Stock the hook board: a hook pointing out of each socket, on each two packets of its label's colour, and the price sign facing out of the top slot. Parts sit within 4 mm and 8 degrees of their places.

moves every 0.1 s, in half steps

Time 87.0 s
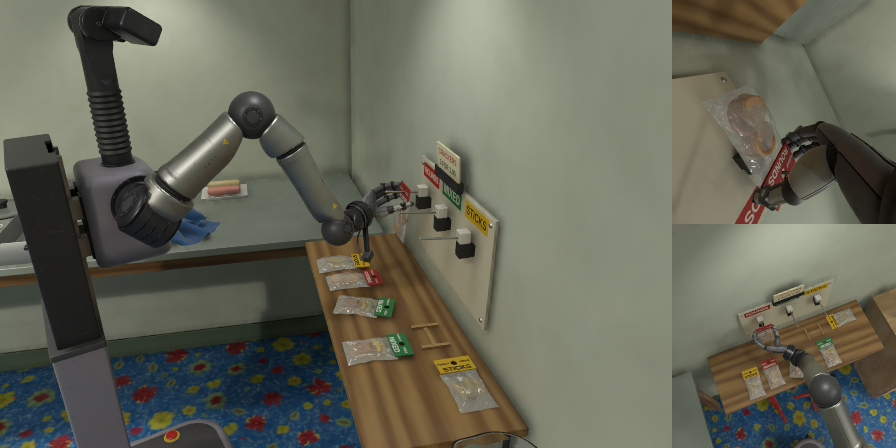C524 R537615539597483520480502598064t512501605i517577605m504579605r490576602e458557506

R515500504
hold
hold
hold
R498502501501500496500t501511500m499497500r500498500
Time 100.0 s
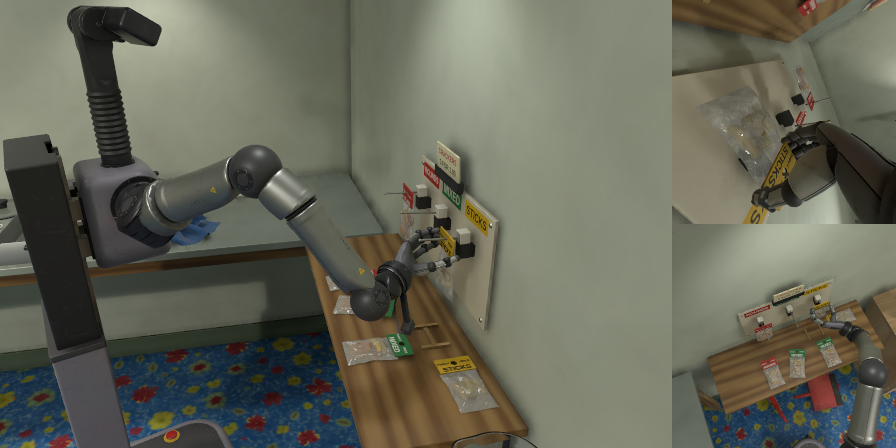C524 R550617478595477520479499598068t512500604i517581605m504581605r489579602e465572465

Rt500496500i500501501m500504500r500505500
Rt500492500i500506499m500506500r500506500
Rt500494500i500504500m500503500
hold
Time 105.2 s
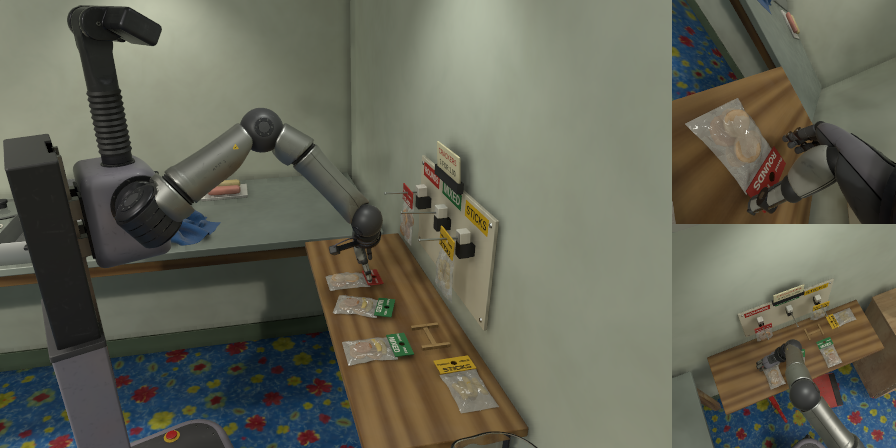C524 R514662540517598504483499599079t512494604i517585605m504585605r489586602e460569520

R504532501
R502528501
R502520501
hold
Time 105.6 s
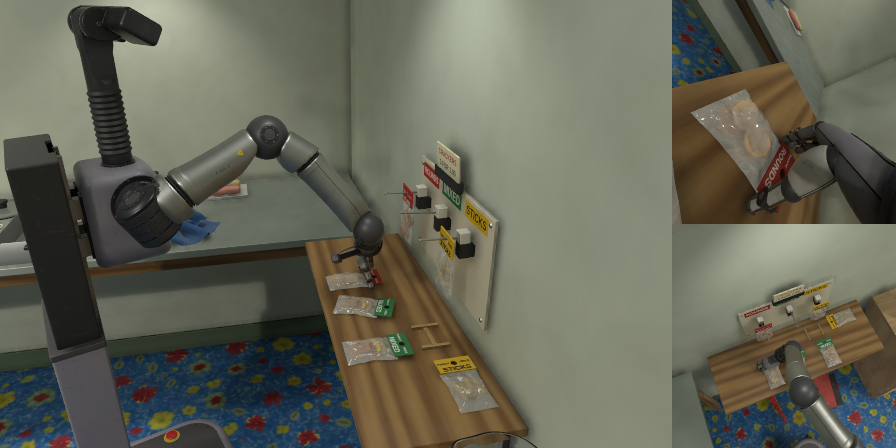C524 R515667540517598504483499599079t512494604i517585605m504585605r489586602e462572520

hold
Rt500505500i500497500m500496500r500496500
Ri500491500m500495500r500495500
Rt500505500i500496500m500495500r500495500
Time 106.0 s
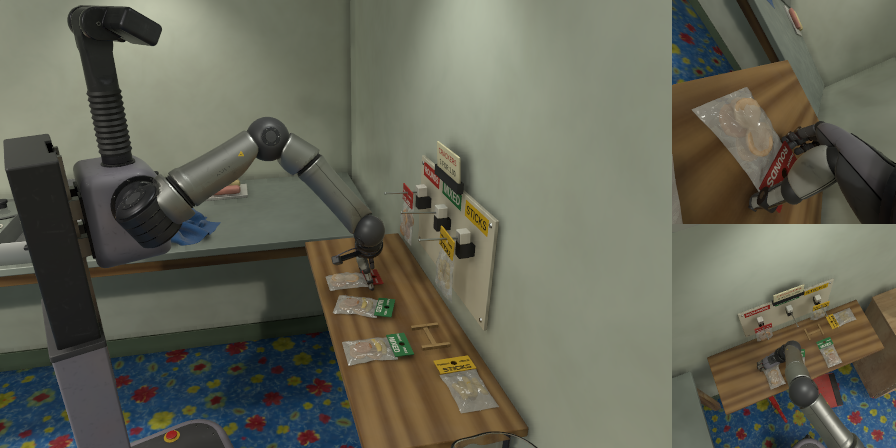C524 R515668540517598504483499599072t512498605i517582606m504582605r489582602e463573520

Rt500505500i500496500m500495500r500495500
Rt500503501i501500500m499500500r500495500
Rt500507501i500497501m500499500
Rt500512501i500494501m500498500r500499500
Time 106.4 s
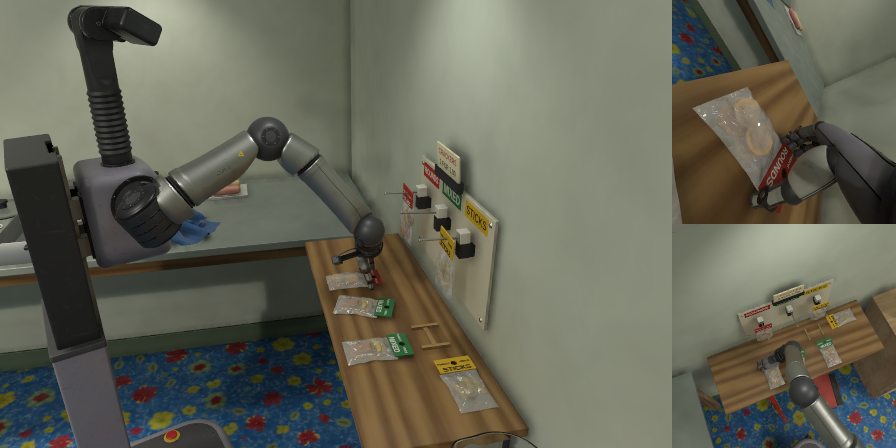C524 R516668540517598504483499599069t513499605i517580606m503580605r489578602e463573520

Rt500513501i500493501m500497500r500499500
Rr500498500
R498500501m500496500
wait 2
R492476500
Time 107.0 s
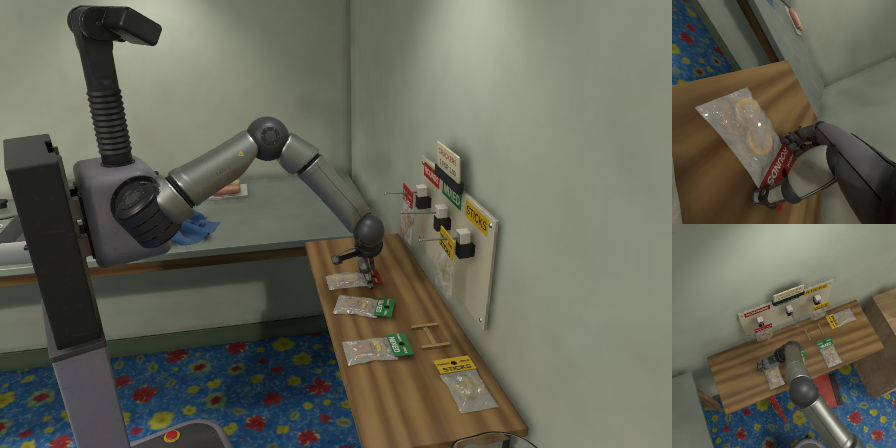C524 R515668540517598504483499599065t512501605i517579606m503579605r489579602e463573520

R488452499501500498500
R488426499502500486500
R492414498506500473500
R497414497507500460500e452422480
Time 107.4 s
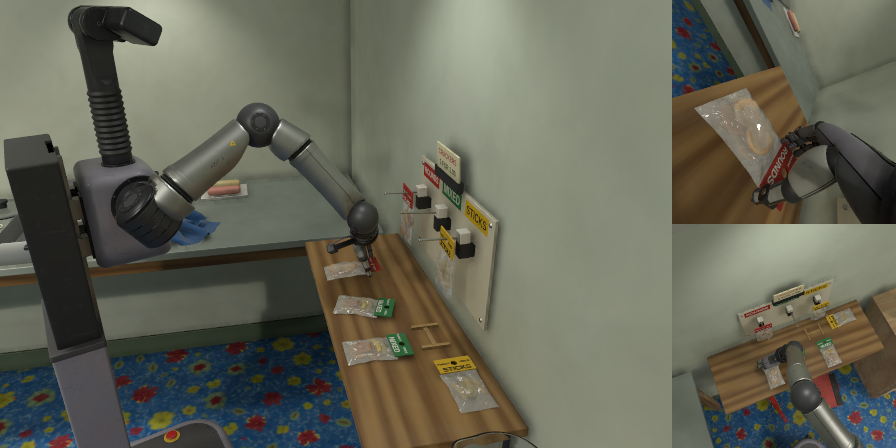C524 R514657540525597506483498599065t513501605i517579606m503579605r489579602e458566520

R499420498509500455500
R497428497508500450500
R495434496508500450500
R493440496508500450500
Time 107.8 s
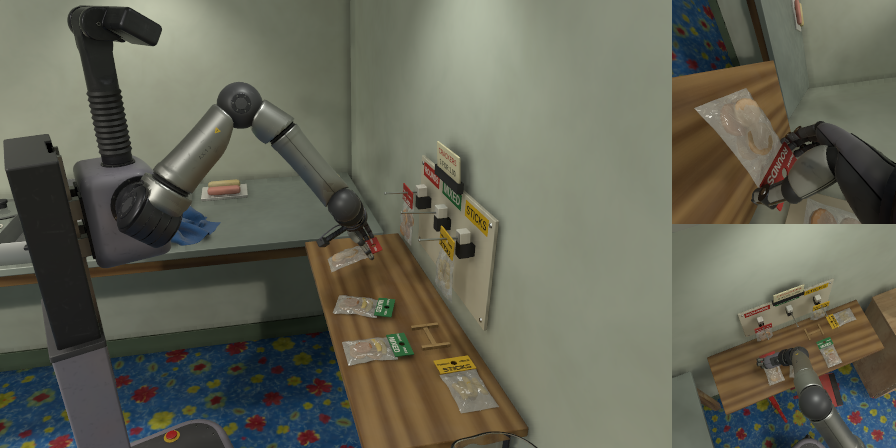C524 R515647540546588510483498598065t513501605i517579606m503579605r489579602e451554516

R493444496508500450500t499510500m501497500r501497500
R491450495509500448500
R491452495509500448500
R492456493509500448500
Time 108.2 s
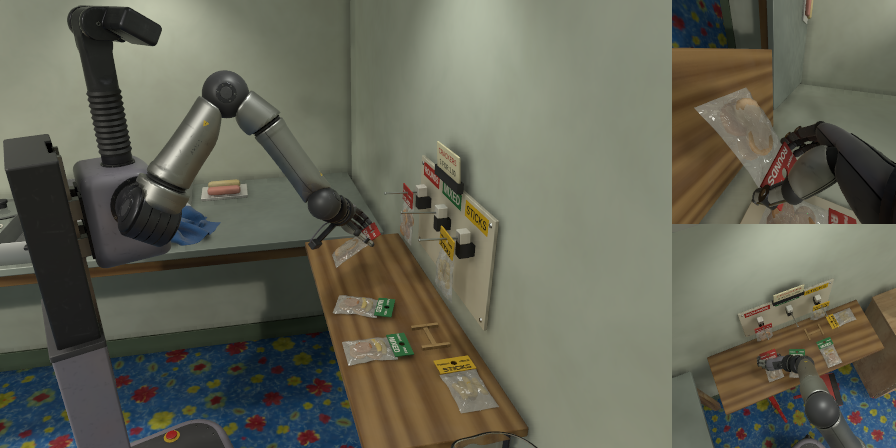C524 R515639539568572514482498598065t512502605i518579606m504579605r490578602e445548513

R493458494507500448500
R495460494507500448500
R495462494507500448500
R498464493509500448500
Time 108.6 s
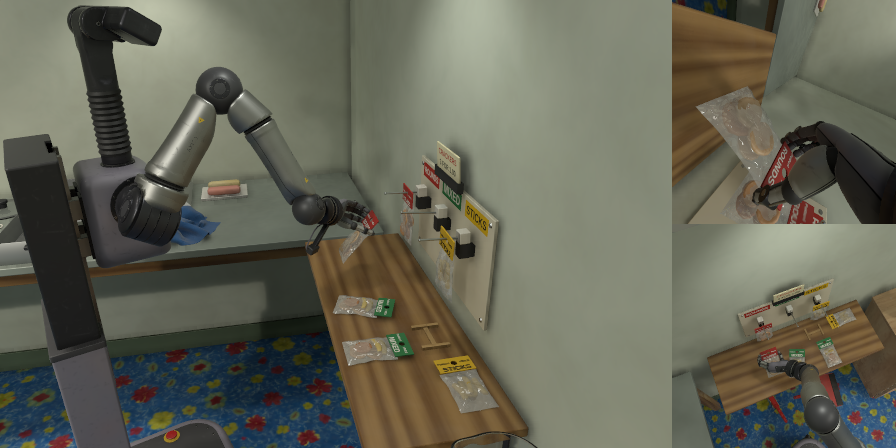C524 R515631538587547517481498598065t512502605i518579606m504579605r490578602e442547514

R498464493509500448500
R502464494507500448500
R504464495507500448500
R508464494506500450500
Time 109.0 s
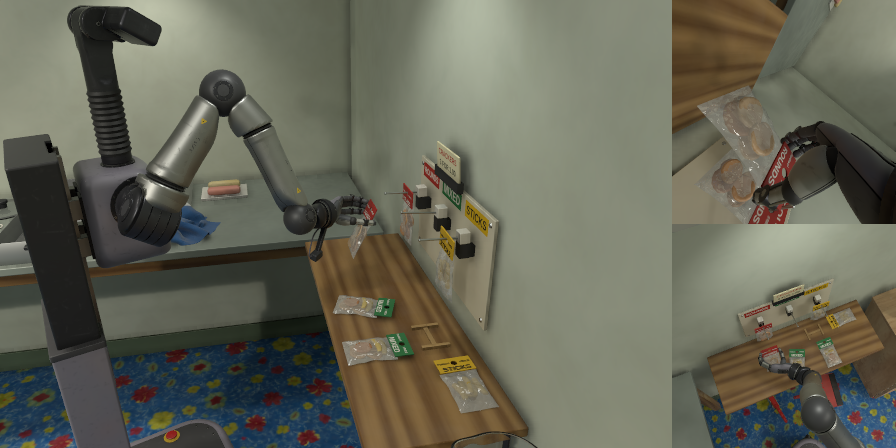C524 R515624537596521519481499598065t512502605i518579606m504579605r490577602e443548516

R512462493508500450500
R517460492508500450500t501509500r499498501
R518460495508500452500
R523466498505500460500
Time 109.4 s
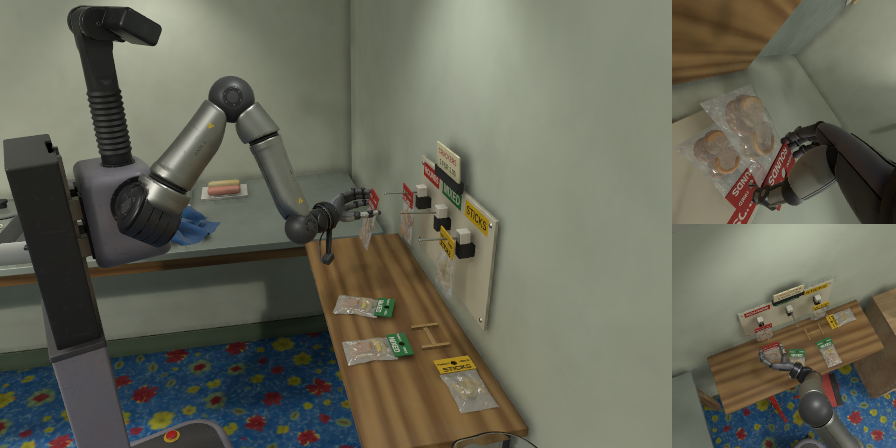C524 R518618536598495519481500598065t512502605i518579606m504579605r489576603e447552517

R523474498505500470500
R519484499502500480500
R510490501501500490500
hold
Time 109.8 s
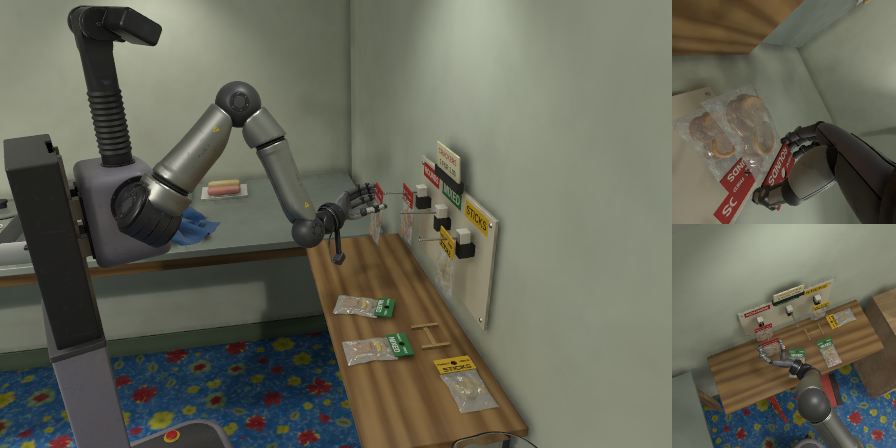C524 R521615536597484519481501598065t513502604i518579606m504579605r489576603e450554517

hold
hold
Ri499494500m499496500r501500500
hold
R500500500501500496500
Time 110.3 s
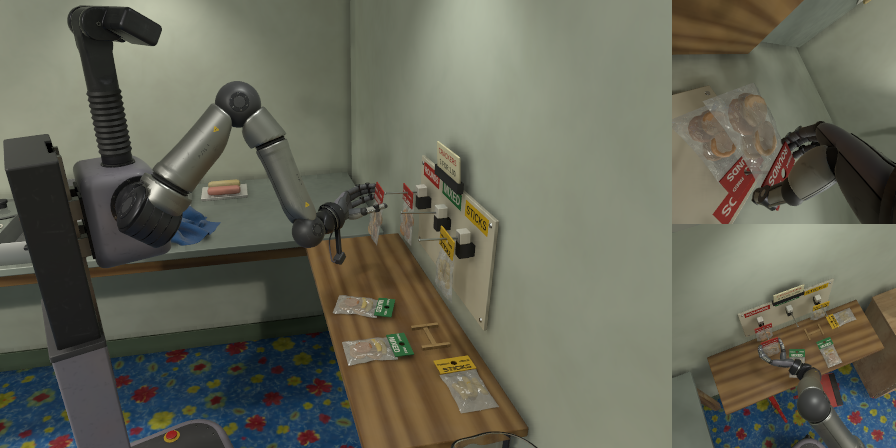C524 R521615536597484519481501598065t513502604i517578605m503579605r490576603e450554517

R506500502503498488500
R512500501505496483500
R520500504505496483500
R527502506
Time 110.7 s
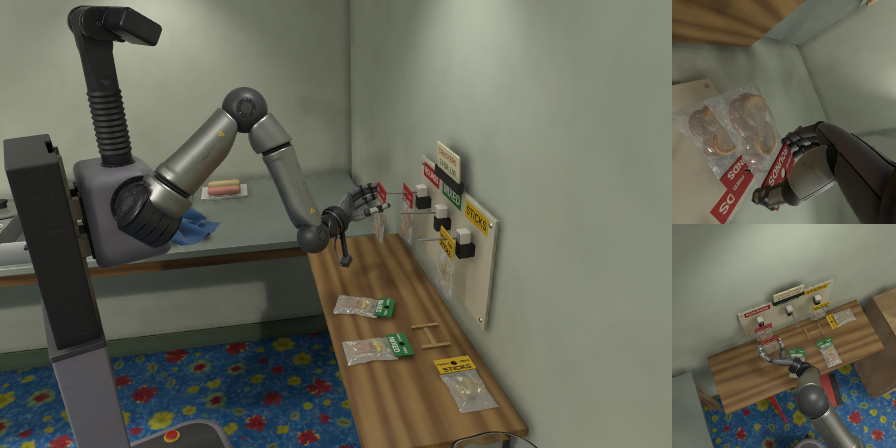C524 R523615536595476520479500598065t513502604i517578605m503579605r490576603e453557517

R535502508502498492500
R541502510
R545502509
R540502507
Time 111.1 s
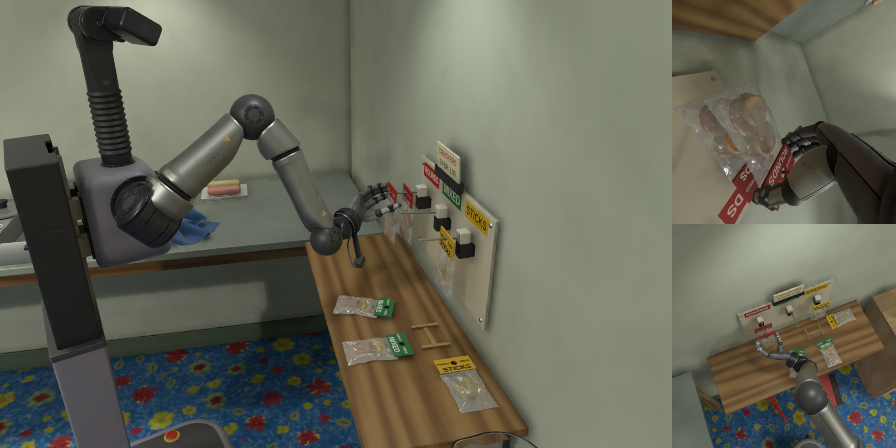C524 R530615538594473521478500598065t513502604i517578605m503579605r490576603e456561517

R526500505
hold
hold
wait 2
R498500501499500498500
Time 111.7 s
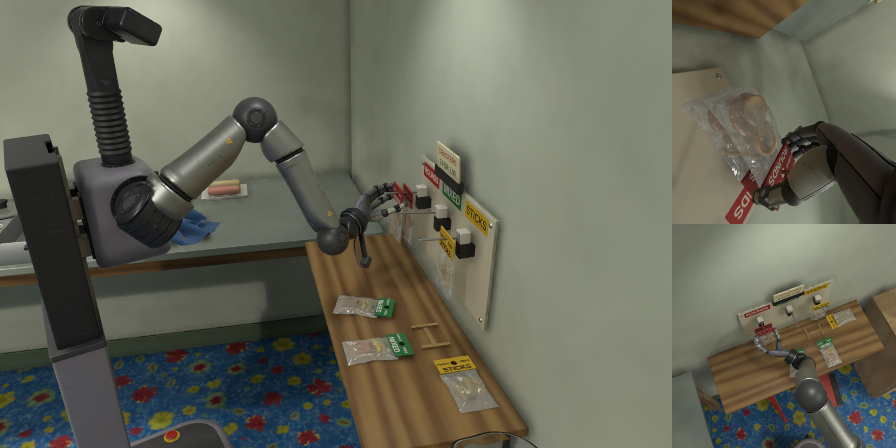C524 R533615538594473521479500598065t513502604i517578605m503579605r490576603e457562516

R499502502499500496500
R499506502500500494500
R499506502500500494500t499507501i500496501m501498500
Rt500502500i500499500m500499500
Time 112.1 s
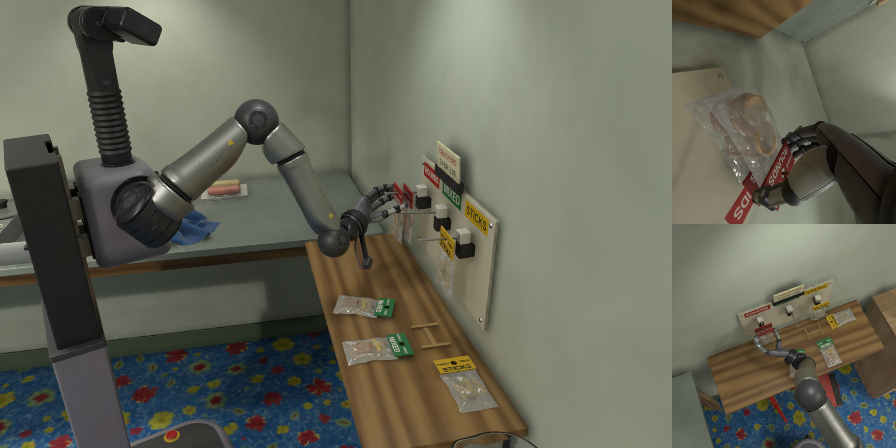C524 R533616538593471521479501598065t512501605i517578605m503579605r490576603e458563517

Rt500499500i500501500m500501500r500501500
Rt500498500i500502500m500502500r500503500
Rt500497500i500503500m500503500r500504500
Rt500496500i500504500m500504500r500505500
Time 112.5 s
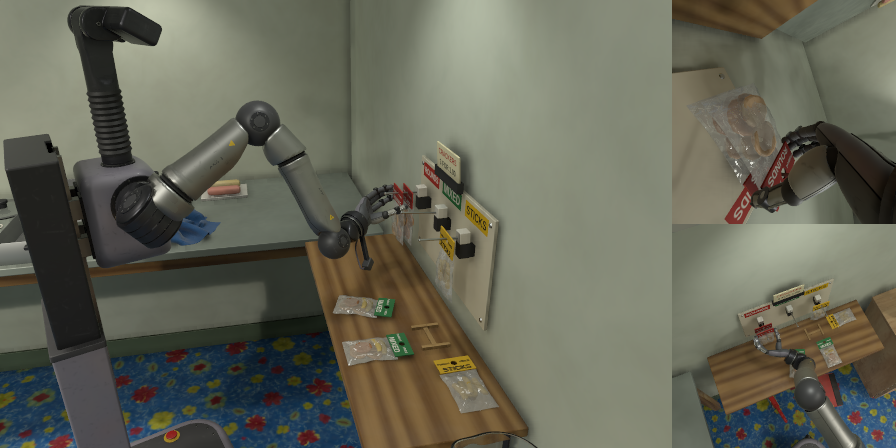C524 R533616538593470521479501598070t512498604i517581605m504582605r490579603e459564517

Rt500494500i500505500m500506500r500508500
Rm500504500
hold
hold
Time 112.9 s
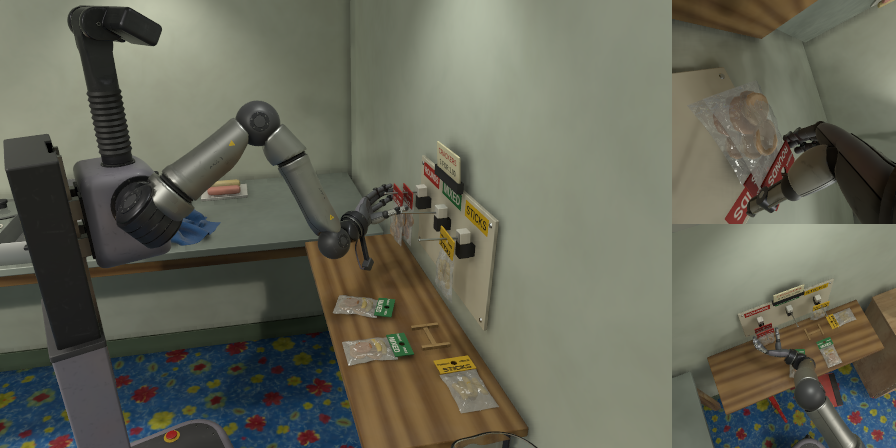C524 R533616538593470521479501598081t512493604i517586605m504587606r490586603e459564517

Rr500501499
Ri501500500
hold
hold
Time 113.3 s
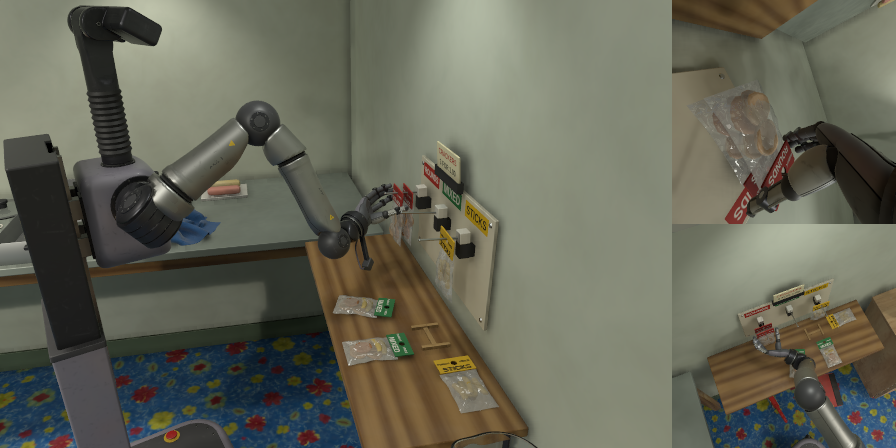C524 R533616538593470521479501598081t512492604i518586605m504587606r490587602e459564517

R476506497t500502501r500499500
R453514490t500501500i500499500m500499500
R428524483499502504500
R419528479500502508500
